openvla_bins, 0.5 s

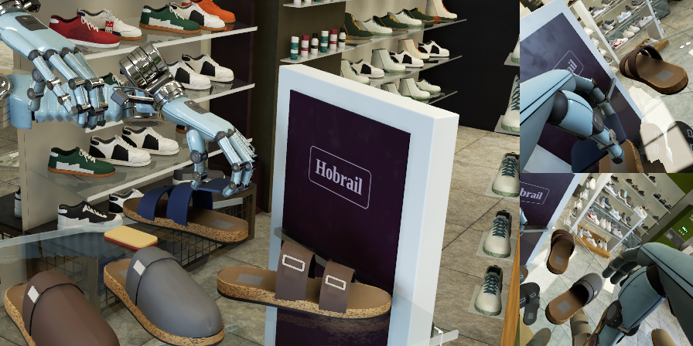R -296 -96 1190, -5 95 32, 83 22 -52, 108, tips 16 23 126, 25 155 127, 7 155 127, -11 156 122, -28 156 103. L -80 19 1352, -7 97 23, -90 -16 40, 47, tips 16 -57 128, 25 -121 127, 6 -121 127, -11 -120 123, -28 -119 106. Camera 1692, 5 -95 -32

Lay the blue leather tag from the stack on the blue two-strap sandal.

128 128 128 128 128 128 255 128 128 128 128 128 128 128 128 128 128 128 128 128 128 128 131 147 137 129 93 119 76 128 128 128 128 128 128 128 128 128 128 128 128 128 128 128
